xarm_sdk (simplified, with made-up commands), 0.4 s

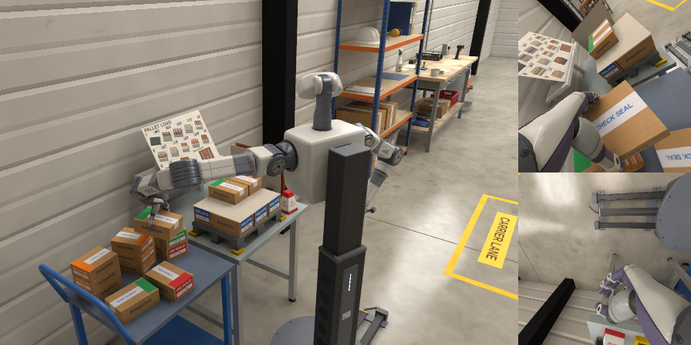R 270 -370 50, 94 -29 -17, -17 5 -99, 15, tips 15 32 124, 24 62 125, 7 62 125, -10 40 66, -21 39 60. L 425 571 267, 8 9 -99, -61 79 2, 96, tips 15 15 121, 22 -111 120, 4 -110 125, -12 -110 120, -28 -103 103. Base. Camera -1149 1051 1202, 77 -49 -41, -54 -84 -1
right.set_servo_cartesian([269.8, -369.8, 50.4, -99.9, -0.2, -107.3])
right.set_gripper_position(133)
right.move_thumb(15.2, 31.7, 124.3)
right.move_index(23.7, 61.7, 125.4)
right.move_middle(6.7, 61.8, 125.2)
right.move_ring(-9.7, 40.1, 66.0)
right.move_little(-21.4, 38.7, 59.6)
left.set_servo_cartesian([425.4, 571.4, 266.9, 178.7, 6.6, -142.5])
left.set_gripper_position(850)
left.move_thumb(14.9, 15.2, 121.5)
left.move_index(22.0, -110.7, 120.1)
left.move_middle(4.5, -109.8, 124.5)
left.move_ring(-12.4, -109.6, 120.3)
left.move_little(-27.8, -103.1, 103.0)
base.move(0.0, 0.0, 0.0)

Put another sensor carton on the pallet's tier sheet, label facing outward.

right.set_servo_cartesian([269.4, -370.1, 50.3, -99.9, -0.2, -107.3])
right.set_gripper_position(135)
right.move_thumb(15.1, 31.4, 124.8)
right.move_middle(6.8, 62.0, 125.3)
right.move_ring(-9.7, 40.1, 66.1)
right.move_little(-21.2, 38.7, 59.7)
left.set_servo_cartesian([486.1, 465.1, 270.2, 179.1, 6.9, -150.1])
left.set_gripper_position(843)
left.move_thumb(10.8, -2.8, 123.5)
left.move_index(20.8, -95.7, 124.1)
left.move_middle(5.4, -90.4, 126.3)
left.move_ring(-11.7, -94.3, 124.7)
left.move_little(-28.2, -104.6, 102.7)
